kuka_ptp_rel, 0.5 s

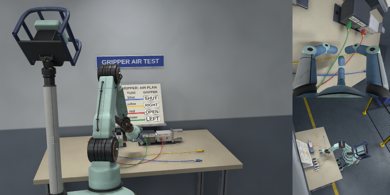R joints 21 19 128 45 -21 40, 448 -260 90, 48 -50 -72, -39 -86 33, 22, tips 0 -19 133, 16 9 133, -17 10 133. Torso joints 233. Base. Camera -1301 69 804, 95 -20 -24, -21 -98 0

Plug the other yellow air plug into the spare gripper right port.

PTP_REL {A1 11.42, A2 6.37, A3 -12.36, A4 25.56, A5 2.71, A6 -20.24}
GRIP(22.3)
